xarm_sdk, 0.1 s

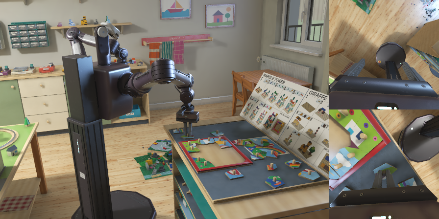R 240 -407 34, 0 0 -100, -36 93 0, 11. L 283 138 205, 0 0 -100, 0 -100 0, 110. Base. Camera -908 -1329 667, 69 65 -32, 67 -74 -4
right.set_servo_cartesian([240.0, -407.0, 33.8, -180.0, -0.1, -158.8])
right.set_gripper_position(83)
left.set_servo_cartesian([282.9, 138.0, 204.8, -180.0, 0.1, 0.0])
left.set_gripper_position(850)
base.move(0.0, 0.0, 0.0)

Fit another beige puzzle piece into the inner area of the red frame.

right.set_servo_cartesian([238.8, -411.1, 57.1, -180.0, -0.1, -156.3])
right.set_gripper_position(0)
